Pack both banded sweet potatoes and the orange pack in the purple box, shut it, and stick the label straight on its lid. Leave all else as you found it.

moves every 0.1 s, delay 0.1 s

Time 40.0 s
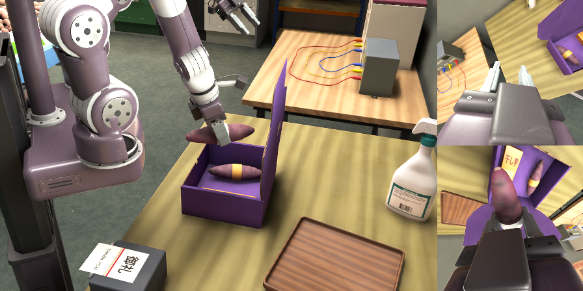C532 R503636478530593520476487596049e461521443 L529599588567570473432542440042e447529558

R504534538492513498500
R506534536492513498500
R508534534492512497500
R510532530493511497500
R513529522495509497500
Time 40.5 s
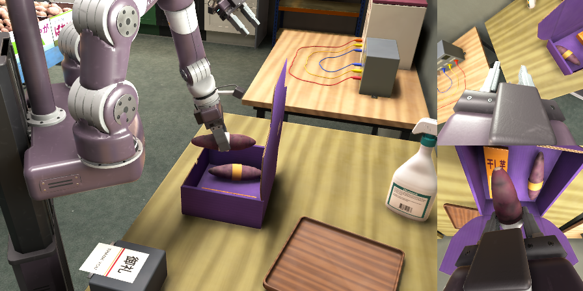C532 R506654497535594497499503600049e470538472 L528599589567570473432542440042e447529557

R515523513497506498500
R510512505
R503503501500501499500
hold
R499499499
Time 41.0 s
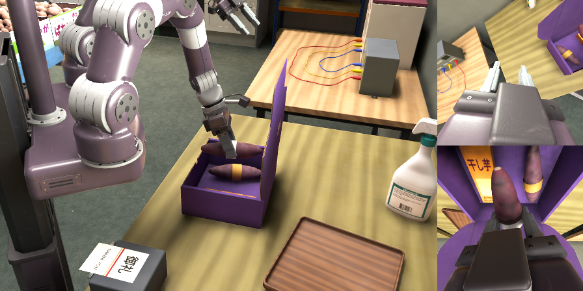C532 R512664504536592488509509599049e474549482 L529599588567570473432542440042e447529557

hold
hold
R501499498
L499498497
hold
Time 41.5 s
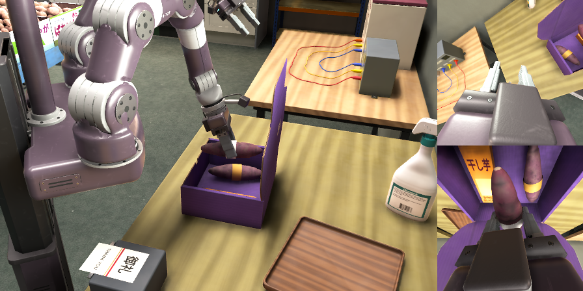C532 R512664504537592488509509599049e474549482 L528599589567570473432542440042e447529557

R499499498
hold
hold
R505507497500499500500
R510516496
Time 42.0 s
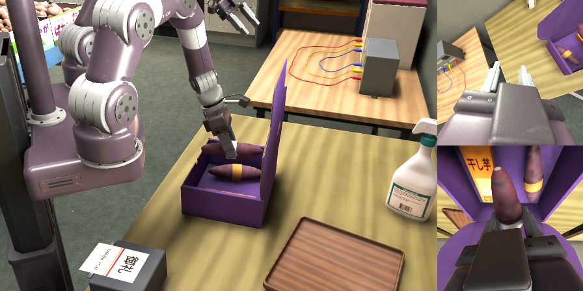C532 R512664504537592488509509599049e475549482 L528599588567570473432542440042e447529557

R508525497
R503529498
R500531499501499499500
R499532499
R499531499
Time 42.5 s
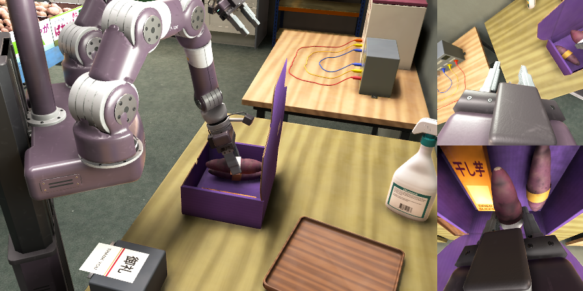C532 R515679503537592489508509599049e479561485 L528599588567570473432542440042e447529557

R499529498
R499526498
R499520499
R499512500
R499507499500500500510
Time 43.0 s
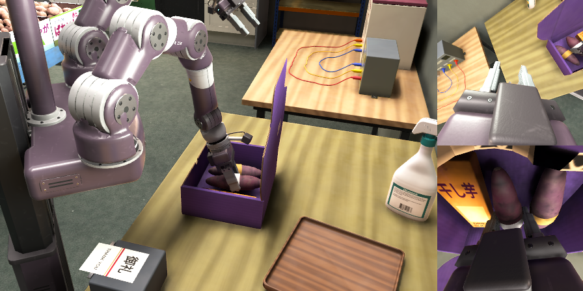C532 R515693503537592489508509599049e480575488 L528599588567570473432542440042e447529557

hold
hold
hold
hold
hold
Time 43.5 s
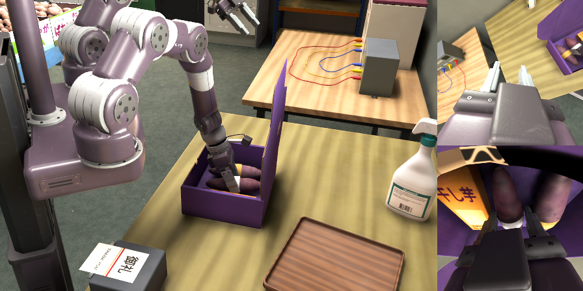C532 R515694503537592489508509599059e480577488 L528599588567570473432542440042e447529557

R499499499
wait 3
R499487498
R499474498
R499461498
R499453497500498500500
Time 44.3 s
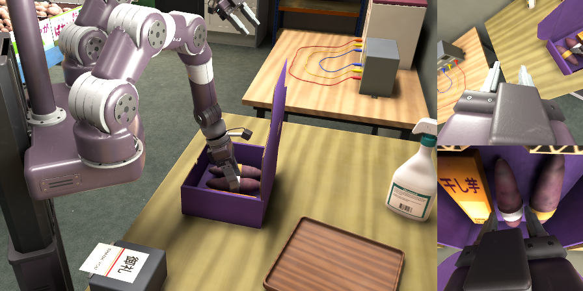C532 R515687503537592489507509599059e480572487 L528599588567570473432542440042e447529557

R497453492499492500500
R495458487497485500500
R494465484496482500500
R493472484496481499500
R493476484496481499500
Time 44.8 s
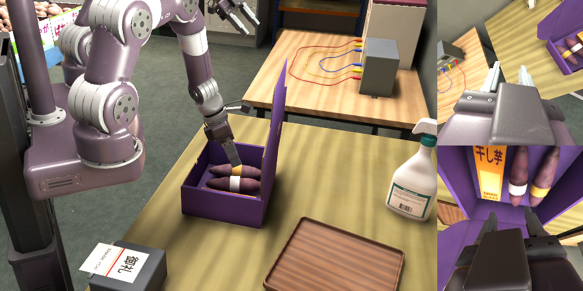C532 R513666499539592495486512598059e476551479 L528599588567570473432542440042e447529557

R494478484496482498482
R494479484496482498500
R494480484496482498500
R495481484496482498500
R496481483496481498500
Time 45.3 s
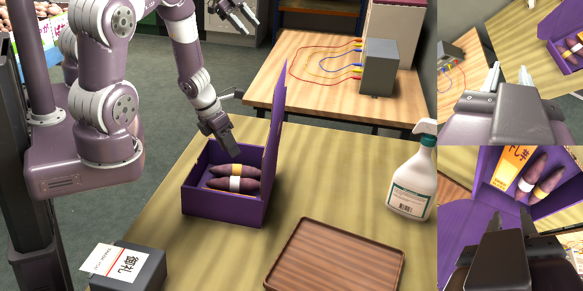C532 R510655491543590503454519587041e470540467 L528599588567570473432542440042e447529557

R497481483495482497500
R498482482495482497500
R500483483495482497500
R500483482495482496500e494485481
R500483482495483496500e496484485 Le501498501
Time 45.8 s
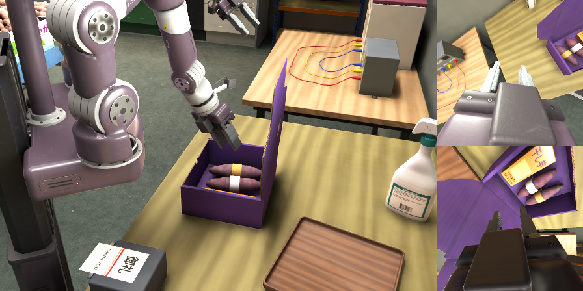C532 R509645483545589511429528564041e465532455 L528599588567570473432542440042e447529557

R501483482494483496500e496484484
R503484482494483496500e496486484 Le501501500
R503483481494483495500e496486484 Le500501500
R503484481494483495500e494487483
R504484481494483495500e495488484 Le500500500
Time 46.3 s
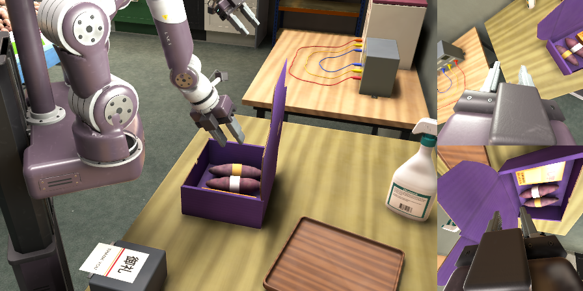C532 R510636473548586517415540535041e462524445 L528599588566570473432542440042e447529558

R504485481493483495500e494490485
R505486481493483495500e494490486 Le500501500
R506485480493483495500e494491486
R506486480494483495500e496490488 Le501500500
R507485480494483494500e499489490 Le500501500
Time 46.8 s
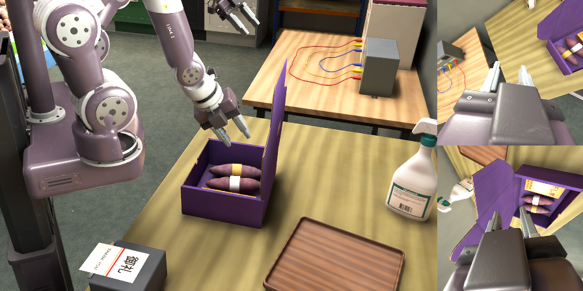C532 R513628464549584522413550503041e458518437 L528599588567570473432542440042e447528558

R507487481494484494500e499492492
R504492488496490496500e498496495
Re499499498
hold
R499499499
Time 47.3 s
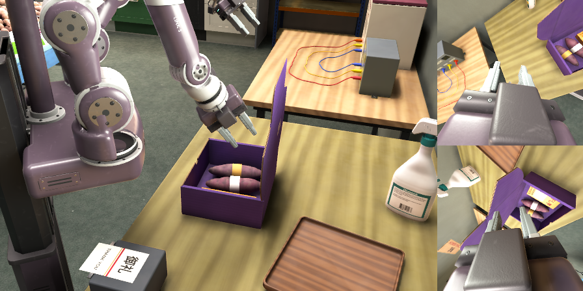C532 R515624458550583526418555484041e457514433 L528599588567570473432542440042e448528558

hold
hold
R503494491497493497500
R508488483494486495500
R510486479493484494500
R510487479494484493500
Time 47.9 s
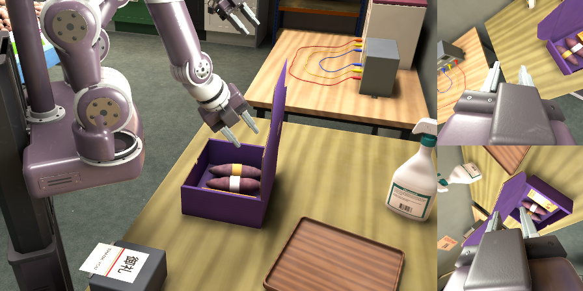C532 R517622454550582527422557474041e457513432 L528599588567570473432542440042e448528558

R510488479493483492500e497498493
R511488479493483493500e495500493
R512487478493484493500e497501494
R512487478493484492500e501500494
R513488479493484492500
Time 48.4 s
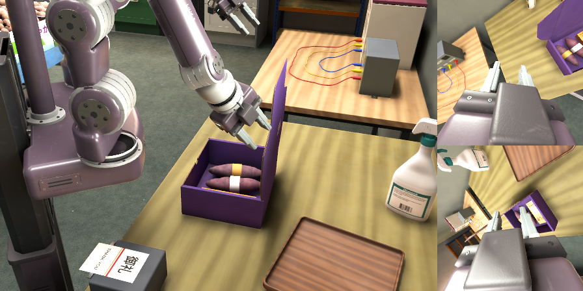C532 R524615444551579534442561446041e456512428 L528599588567570473432542440042e447529557

R515489479493485492500
R516489478493485491500
R516490478493485491500
R517490478493485491500
R519490478493485490500
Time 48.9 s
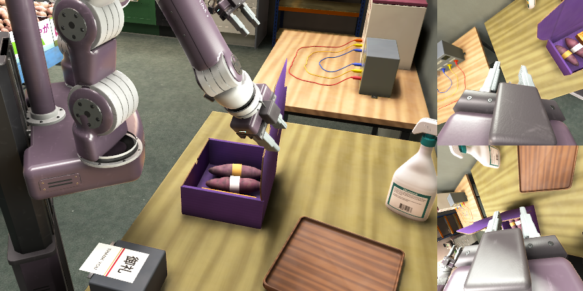C532 R532610433553575539470559425041e461512424 L528599588567570473432542440042e447529558

R520491479493485490500
R521491478494485490500
R522492478494486489500
R523492479494487489500
R524492479494486489500
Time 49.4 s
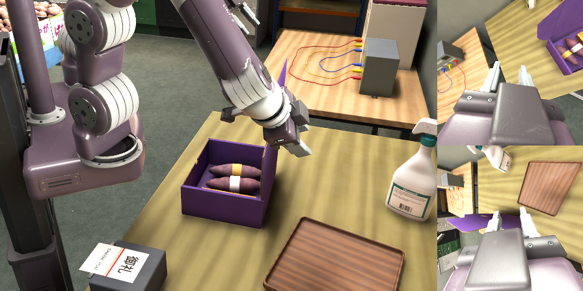C532 R543605421554571546503552415041e469515417 L528599588567570473432542440042e447529558

R525493478494486488500
R526493478494487487500
R526493479494487487500
R526493480494488487500
R527494479494488487500
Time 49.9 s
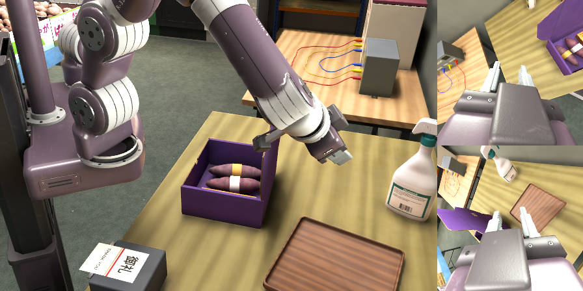C532 R557602410555565552535539415041e479521408 L528599588567570473432542440042e447529557

R528494479494488487500
R529494479494488486500
R529495479495489485500
R529495479495489485500
R529495480494490485500
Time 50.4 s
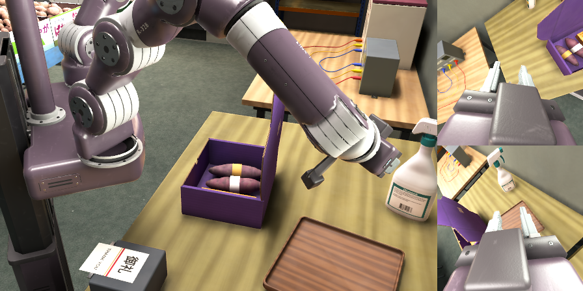C532 R573599399557557559561518423041e490531398 L528599588567570473432542440042e447529557

R528494481495491486500
R517496488497495491500
R506498496
hold
hold
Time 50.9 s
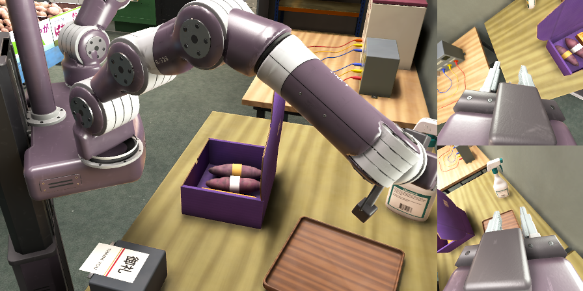C532 R584598391559551563573501432041e498542391 L529599588566570473432542440042e447529557

R498498501500500500500
hold
B499502497
L499499500 B495508488
B490518476
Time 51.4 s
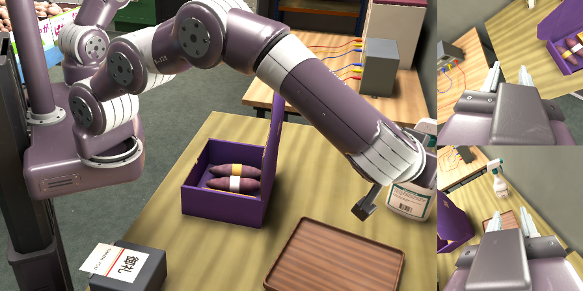C532 R584598391559551563573501431041e497542391 L529599588566570473432542440042e447529558

B485528463
B481537451
B477545442
B474551433
B472556426
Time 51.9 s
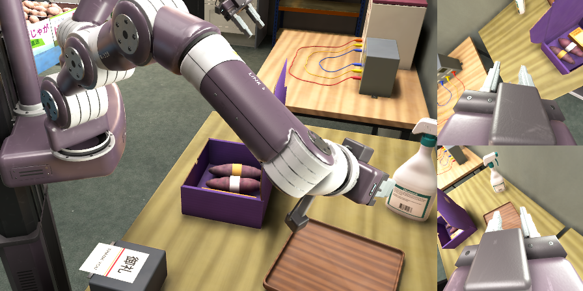C532 R557598379567551554562501422041e472541393 L531599582562570464424542450042e447529564

R500499501 B472558424
B471560421
B472559422
B472557424
B474554430
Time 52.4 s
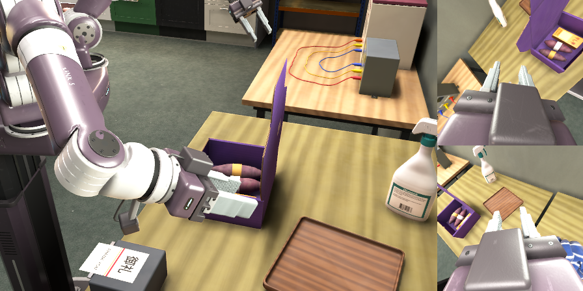C532 R504598368580551533538501408041e426542404 L535599570549570448413542473042e449529576

B476547439
B479540447
B484531457
B489522469
B494512484
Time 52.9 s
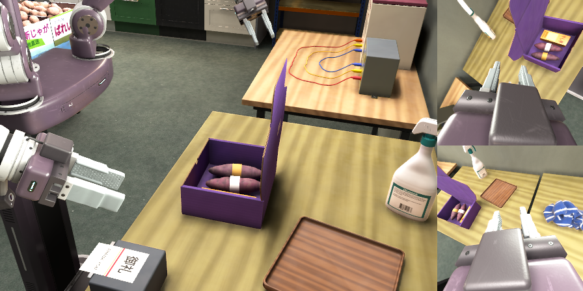C532 R462597371585551515517500401041e394542422 L536599561537570438409542493042e453529585

hold
hold
hold
hold
hold
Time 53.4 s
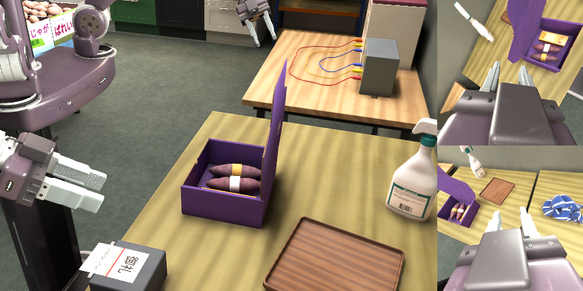C532 R458598370585551513514501401041e390542424 L537599558535570438409542495042e454529586

hold
hold
hold
hold
hold
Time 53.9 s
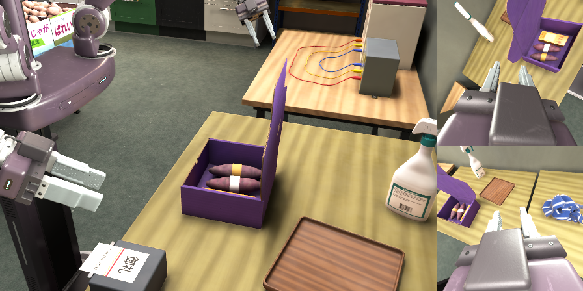C532 R457598371585551513514501401041e390542424 L536599559535570438409542495042e454529586

R513509516499496504506 L501496481501504500500
R527519531497492508500 L504492460502507501500
R535524538497490509500 L507491450503509501500
R535525538497490508500 L507491449502509501500
R533524538498490506500 L505490450500509501500
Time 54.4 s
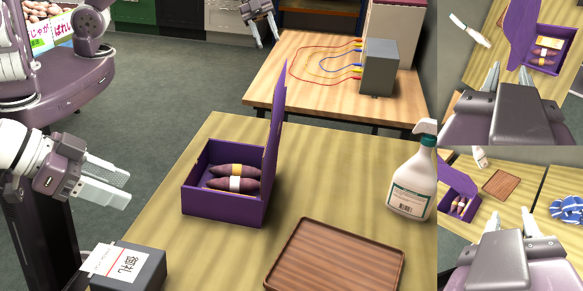C532 R467605380579559519523499403047e397542427 L538597545529572437409541504042e457530579

R531522538499490505500 L504489451499509500500
R531522539499490504500 L503488451498509499500
R532522538500491502500 L503490452497509499500
R533522538501491501500 L504491456497508499500
R531520535501491500500 L504492463497507499500
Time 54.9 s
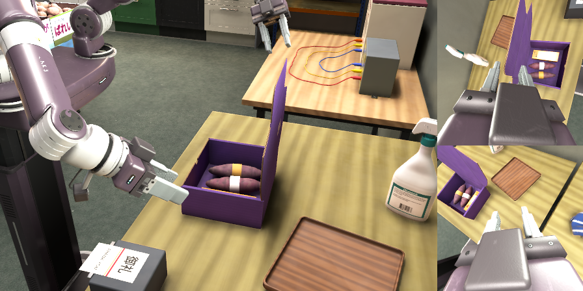C532 R485618400569566531541500409047e410546432 L541592518518572433411540519042e463538568

R519512523500494500500 L502494478
R506503509 L499497494498501499500
hold
R497497502
hold
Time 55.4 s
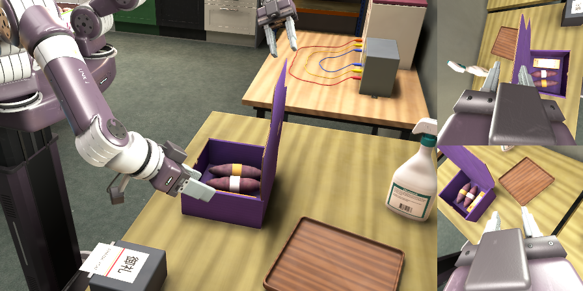C532 R494624409566566537548501412047e417550434 L542590508514570430412542524042e466543564

hold
R501500501 L501500501
R501499502 L501500502
L500499503
hold
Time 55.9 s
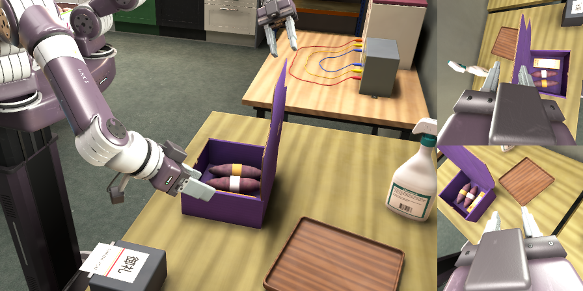C532 R494624410566566537548501412047e417550434 L543590508514569429412542523042e467544564

L498499502
hold
R504503507501498499500 L499503501
R517511521501494499500 L501513502
R529519534502492498500 L502521503
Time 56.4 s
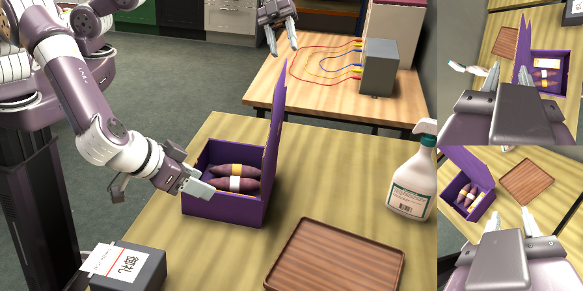C532 R495624411566565538549501413047e417551434 L543591508514569429412542523042e467544564

R534521539503491496500 L503523502
R533521540504490495500 L503522501
R533520540504489494500 L502521501
R531519538505490492500 L499517501500500500488
R528518535505492492500 L493511502
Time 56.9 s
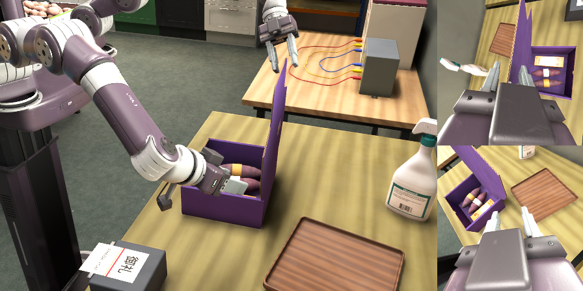C532 R512635429562559553564502423047e430566437 L545603508514569429412542523042e469548563

R521512527504494494500 L488505503499500497490
R510506516502497496500 L486501504497500489500
L485502504496500484490
L485504504495500482490
L488503504495500481500
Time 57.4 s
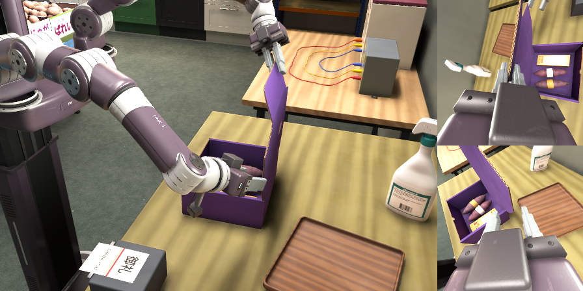C532 R521641441561550561571500429047e436579440 L540606509523564427418554522014e464540565

L491505504495500481500
L492505503495500481500
L492506503495500481493
L492506502495500480500
L493505502495500480505
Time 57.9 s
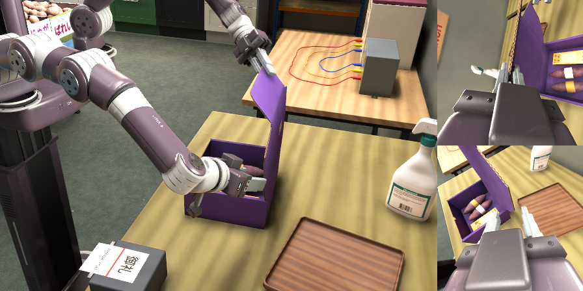C532 R521641440561550561571500429047e436579440 L534609511541547422441579516008e459536567

L495503502496500485500
hold
L499500500500500499497
L499499500500500500500
L499499500500500499493
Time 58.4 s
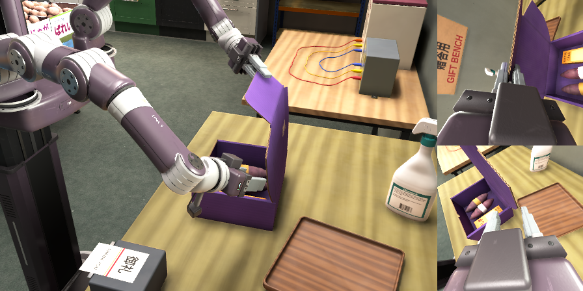C532 R521641440561550561571500429047e436579440 L533611512549534420457589511013e459538567

hold
L499497501499500499505
L499497501
hold
hold
